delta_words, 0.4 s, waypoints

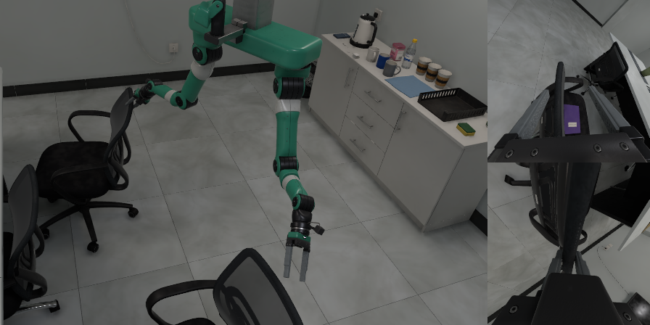R -475 1262 2044, -61 72 34, -78 -61 -12, 23. L 287 1163 921, -10 58 -81, -72 -61 -34, 80. Camera 2063, 6 61 79, 99 -10 0

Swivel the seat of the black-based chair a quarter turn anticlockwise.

R left 18 down 6 away 74 tipaway 11 ccw 7 tipright 3 close 6 L right 1 up 1 near 1 tipaway 0
